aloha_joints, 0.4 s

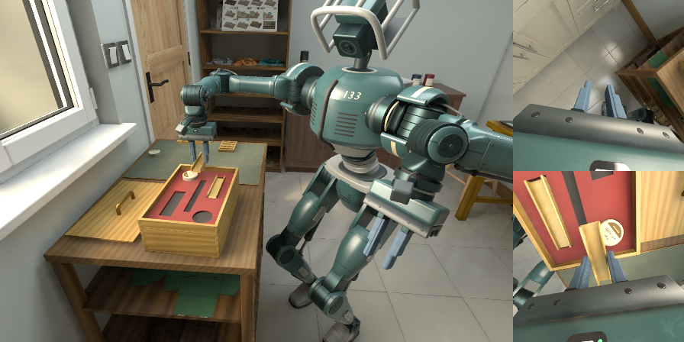R joints 89 53 -85 105 -89 95 1, 450 -246 156, -1 -1 -100, 77 -64 0, 31. L joints 108 90 -93 126 -93 86 -143, 384 380 217, 34 1 -94, 1 -100 -1, 26. Torso joints 326. Base. Camera 761 559 578, -49 -73 -49, -84 55 1
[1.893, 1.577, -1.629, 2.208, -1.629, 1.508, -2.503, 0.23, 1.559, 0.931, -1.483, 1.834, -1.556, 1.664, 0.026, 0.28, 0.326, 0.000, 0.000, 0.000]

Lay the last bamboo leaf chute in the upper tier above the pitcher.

[1.893, 1.577, -1.629, 2.208, -1.629, 1.508, -2.503, 0.23, 1.564, 0.606, -1.485, 1.452, -1.590, 1.659, -0.029, 0.20, 0.326, 0.000, 0.000, 0.000]
